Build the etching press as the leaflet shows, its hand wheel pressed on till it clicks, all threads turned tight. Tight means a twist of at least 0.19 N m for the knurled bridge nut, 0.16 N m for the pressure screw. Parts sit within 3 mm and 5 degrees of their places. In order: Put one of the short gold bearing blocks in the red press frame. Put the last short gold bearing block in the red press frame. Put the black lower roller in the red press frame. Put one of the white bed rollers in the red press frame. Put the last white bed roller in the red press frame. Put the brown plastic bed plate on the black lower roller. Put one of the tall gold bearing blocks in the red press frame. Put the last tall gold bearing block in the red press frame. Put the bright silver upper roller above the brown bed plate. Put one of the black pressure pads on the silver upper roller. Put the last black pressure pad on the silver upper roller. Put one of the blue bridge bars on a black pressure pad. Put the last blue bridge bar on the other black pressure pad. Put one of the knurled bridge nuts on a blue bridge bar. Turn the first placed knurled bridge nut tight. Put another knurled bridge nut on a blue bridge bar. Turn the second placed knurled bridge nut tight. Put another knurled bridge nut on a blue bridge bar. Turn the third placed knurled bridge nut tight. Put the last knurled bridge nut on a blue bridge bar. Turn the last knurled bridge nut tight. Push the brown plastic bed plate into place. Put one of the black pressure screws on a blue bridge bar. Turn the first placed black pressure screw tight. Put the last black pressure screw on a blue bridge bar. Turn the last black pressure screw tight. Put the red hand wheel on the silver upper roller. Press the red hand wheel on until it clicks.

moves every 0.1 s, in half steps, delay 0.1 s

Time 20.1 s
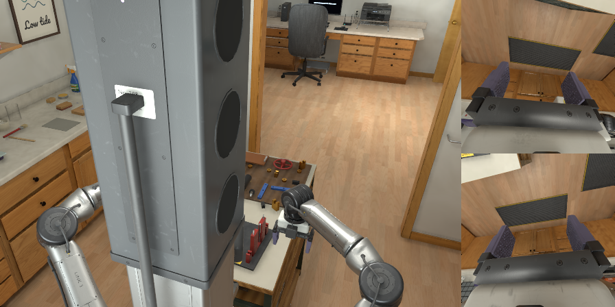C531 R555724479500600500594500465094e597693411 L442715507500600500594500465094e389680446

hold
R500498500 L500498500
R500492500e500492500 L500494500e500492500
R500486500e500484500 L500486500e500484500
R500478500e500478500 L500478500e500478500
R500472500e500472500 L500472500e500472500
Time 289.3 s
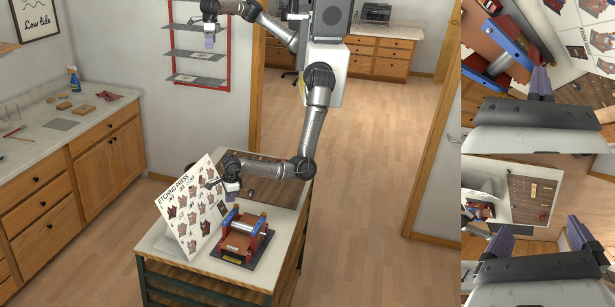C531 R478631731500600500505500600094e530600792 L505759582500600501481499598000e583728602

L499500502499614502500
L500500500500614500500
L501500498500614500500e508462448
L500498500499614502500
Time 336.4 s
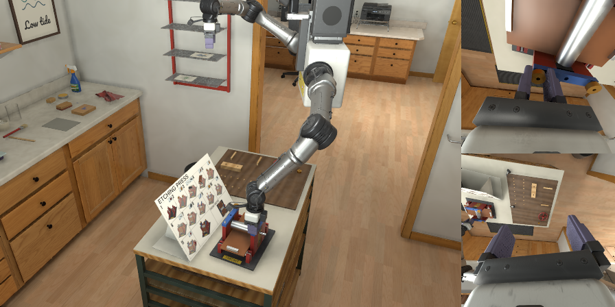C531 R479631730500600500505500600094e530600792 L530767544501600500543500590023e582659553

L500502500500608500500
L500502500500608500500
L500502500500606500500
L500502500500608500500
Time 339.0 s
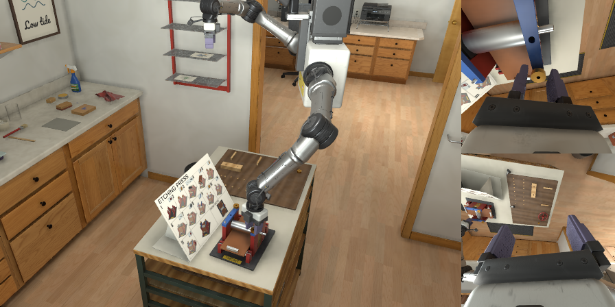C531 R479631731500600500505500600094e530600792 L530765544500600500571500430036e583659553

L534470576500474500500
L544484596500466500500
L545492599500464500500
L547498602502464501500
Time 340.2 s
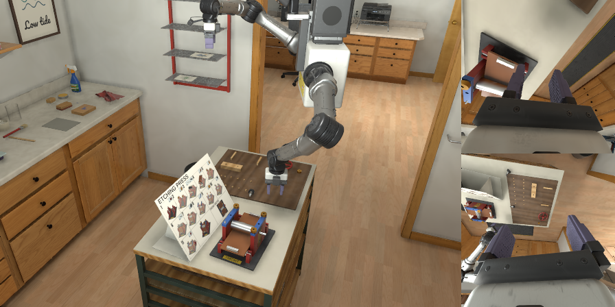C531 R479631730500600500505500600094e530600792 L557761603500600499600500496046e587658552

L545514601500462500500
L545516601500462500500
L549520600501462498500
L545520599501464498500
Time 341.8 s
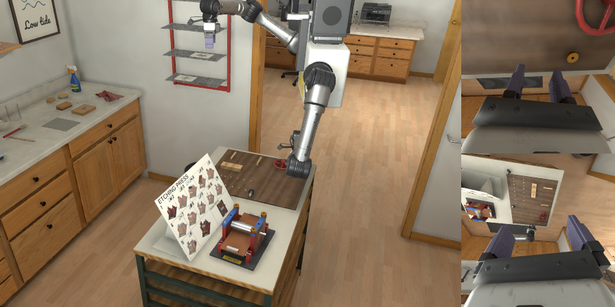C531 R478631730500600500505500600094e530600792 L594782687500600500552500585046e579729605

L538542584500470500500e550536581
L530542559500478500500e537524558
L516536533502488501500
L504522512
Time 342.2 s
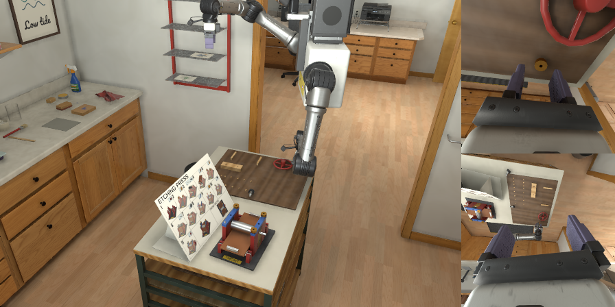C531 R479631731500600500505500600094e530600792 L602791702500600499535501594046e589737622

hold
hold
hold
L499514497501498498500
L499526497
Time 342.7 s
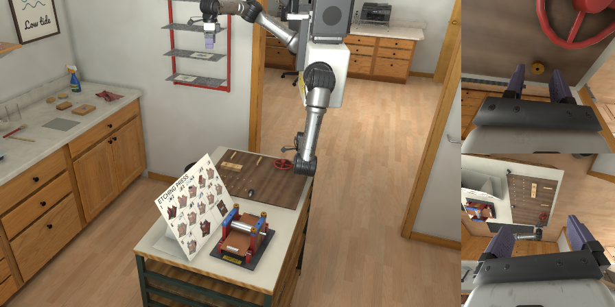C531 R479631730500600500505500600094e530600792 L602793703500600500534500594046e590737623

L499532497
L500528500
L500518500
hold
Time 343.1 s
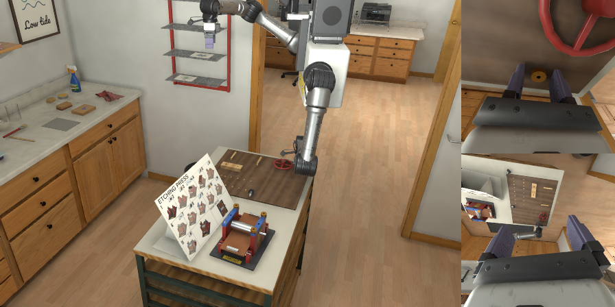C531 R479631730500600500505500600094e530600792 L602799703501600500533500594046e591738623

hold
L501500498500500500460
L501500498500500500460
L500500500500500500460
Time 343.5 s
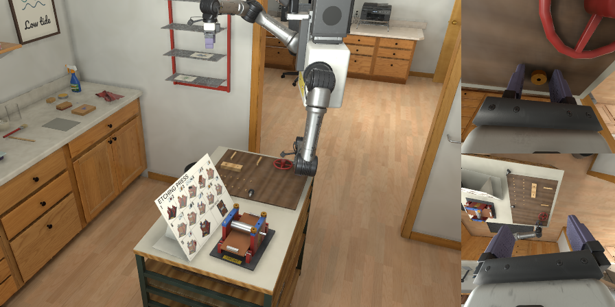C531 R479631730500600500505500600094e530600792 L602800703501600500533500594045e591738623

L500500500500500500460
hold
L500500500
hold
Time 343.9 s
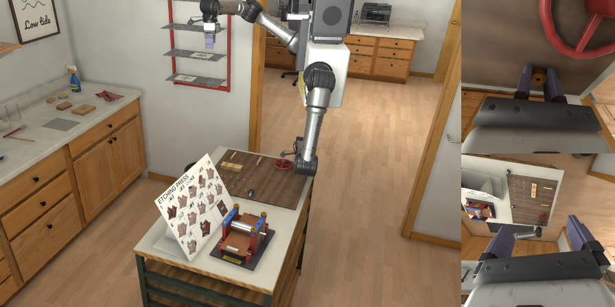C531 R479631730500600500505500600094e530600792 L602800703501600500533500594025e591738623

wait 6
L501500503
hold
hold
hold
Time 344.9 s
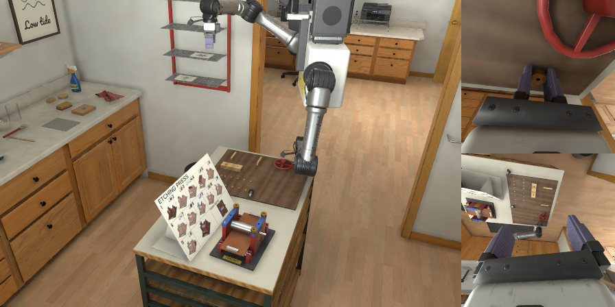C531 R479631731500600500505500600094e530600792 L602800703501600500533500594025e591738624

L499480497
L495460490500498500500
L478448467500488500500e488488462
L459446443500478500500e484480437
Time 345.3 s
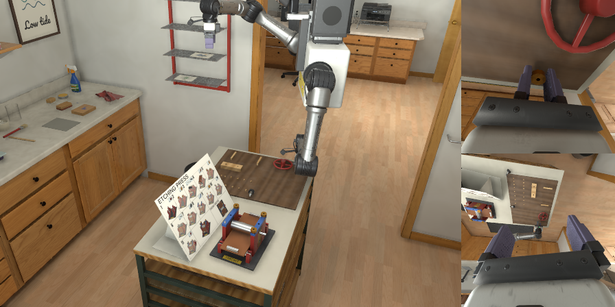C531 R479631731500600500505500600094e530600792 L601794702501600500532499595025e591737622

L444450425500470500500e488472421
L442456418498466499500e492466416
L441462415497466501500e492460416
L439464415499466502500e492456416
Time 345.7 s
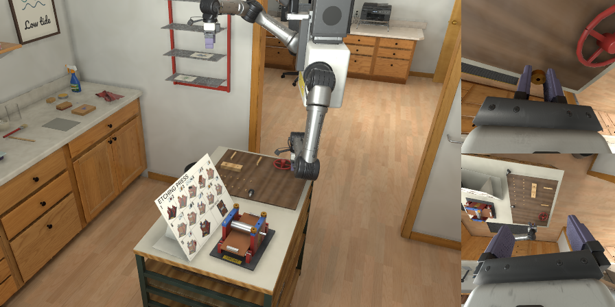C531 R479631730500600500505500600094e530600792 L590784686501600500510500599025e588732607

L439464415500466500500
L440464413500466500500
L440466413500466500500
L441468415500466500500
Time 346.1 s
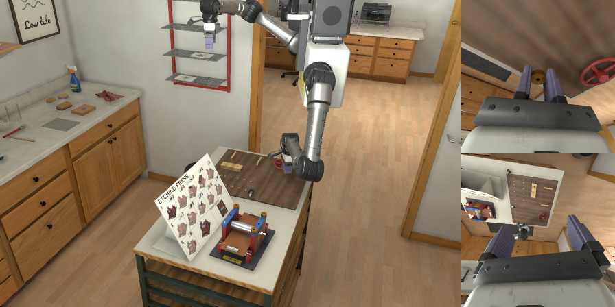C531 R478631730500600500505500600094e530600792 L577776667500600500485500599025e587721589

L439470415500466500500e491432431
L440472413500466500500e489428435
L438472412500466500500e492426438
L440474413500466500500e497426444
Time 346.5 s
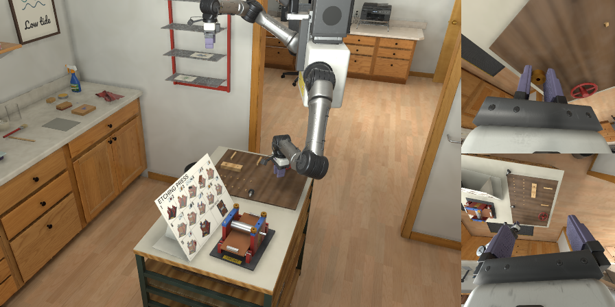C531 R478631730500600500505500600094e530600792 L564770649501600500461500592025e586707574

L438476412500466500500e499424451
L438478412500466500500e499426455
L438478412499466502500
L439480410497464501500
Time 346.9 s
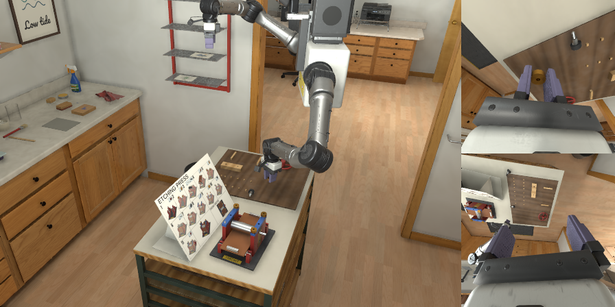C531 R478631730500600500505500600094e530600792 L551765631500600501439500579025e585691563

L439482410500464500500
L436484411500466500500
L437484409500466500500
L436486411500464500500
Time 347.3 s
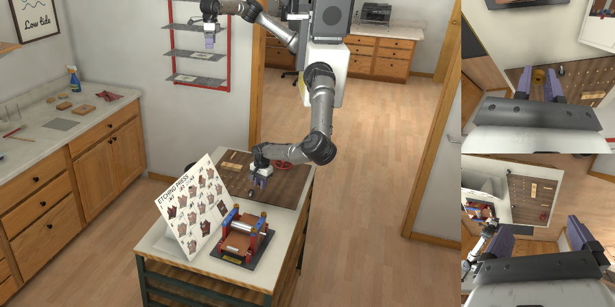C531 R479631730500600500505500600094e530600792 L538761612500600500421500561025e586678557

L437490409500464500500
L437492409500464500500
L439492410499466502500
L439494410497466501500
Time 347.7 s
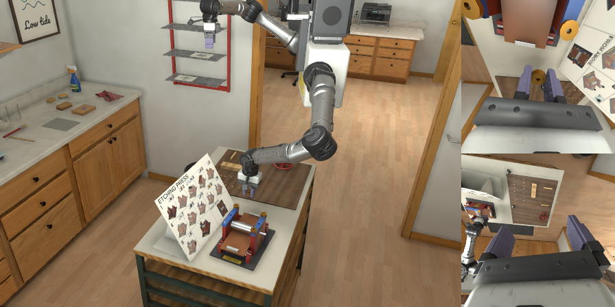C531 R479631730500600500505500600094e530600792 L525759592500600501407500538025e585672555

L436494411498464499500
L436496411500464500500
L437498409500464500500
L440504413500466500500
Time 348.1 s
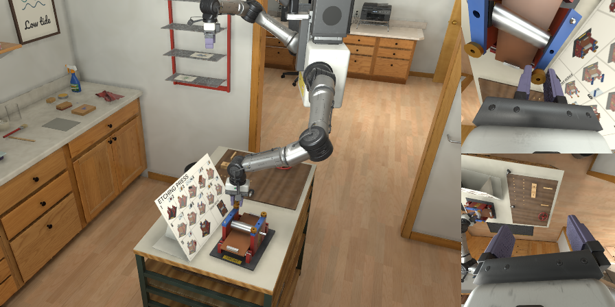C531 R478631730500600500505500600094e530600792 L511758573500600501401500512025e582673556

L445512423497470501500
L458520438497476501500
L476526466498486499500
L491526488500488500500e485514512
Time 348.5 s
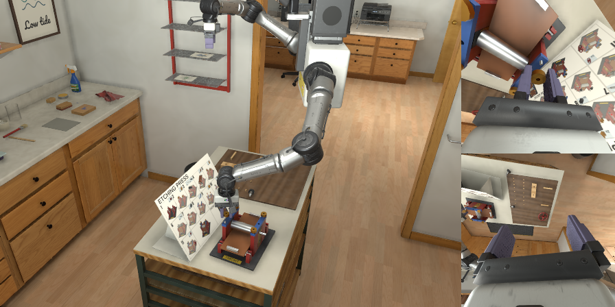C531 R478631730500600500505500600094e530600792 L501761558500600501400500492025e576680560

L498518499499464502500
L500506500499432502500
L502502501500414500500
L502500501501416498500
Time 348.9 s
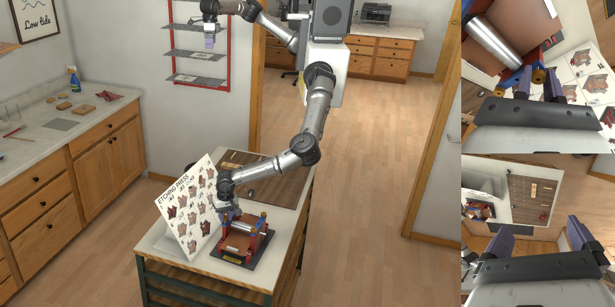C531 R479631730500600500505500600094e530600792 L501763557499600500409499458025e575683562

L500500500501446498500
hold
hold
hold
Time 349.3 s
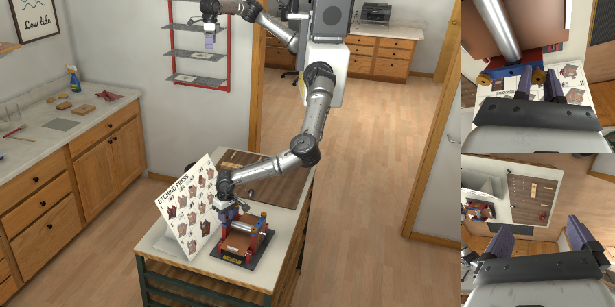C531 R479631730500600500505500600094e530600792 L501764558500600500427500432025e575684562

L500502500
L499506502498502499500
L499510502
L499512502
L500512500
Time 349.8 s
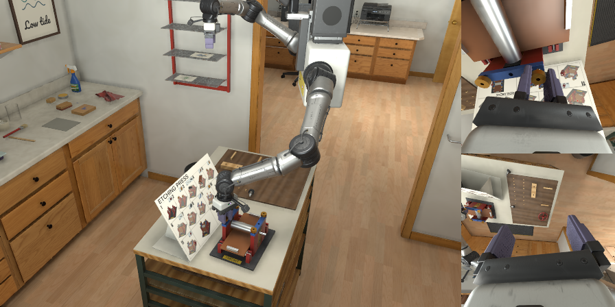C531 R478631731500600500505500600094e530600792 L501765558500600499426500432025e574685563

L500510500
L500506500
hold
hold
L500502500500544500500
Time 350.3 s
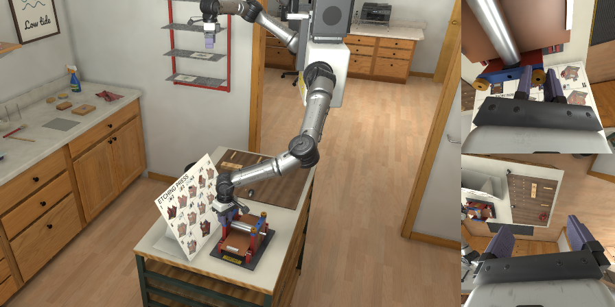C531 R478631730500600500505500600094e530600792 L501767558500600499426500432024e574686563

L500502500500588500500
L500502500500608500500
L500502500498610499500
L500502500498610499500e491492497
